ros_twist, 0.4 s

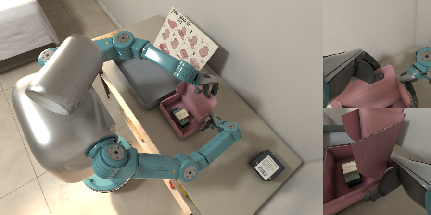R 575 -266 872, -41 34 -85, 76 64 -11, 86, tips 15 -4 125, 21 97 125, 4 97 125. L 598 -217 1083, 13 -41 -90, -99 5 -16, 6, tips 16 -35 124, 21 -58 125, 4 -54 126. Base. Camera 114 -394 1767, 32 32 -89, 81 -57 9

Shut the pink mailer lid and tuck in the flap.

right_twist: {linear: {x: 0.000, y: 0.000, z: 0.000}, angular: {x: 0.00, y: 0.00, z: 0.00}}
right_gripper: {position: 0.086}
right_thumb: {thumb_x: 0.000, thumb_y: 0.000, thumb_z: 0.000}
right_index: {index_x: 0.000, index_y: 0.000, index_z: 0.000}
right_middle: {middle_x: 0.000, middle_y: 0.000, middle_z: 0.000}
left_twist: {linear: {x: -0.001, y: 0.001, z: 0.000}, angular: {x: -0.01, y: -0.02, z: 0.00}}
left_gripper: {position: 0.000}
left_thumb: {thumb_x: -0.002, thumb_y: -0.003, thumb_z: 0.000}
left_index: {index_x: 0.000, index_y: 0.005, index_z: 0.001}
left_middle: {middle_x: 0.000, middle_y: 0.003, middle_z: 0.000}
cmd_vel: {linear: {x: 0.000, y: 0.000}, angular: {z: 0.000}}
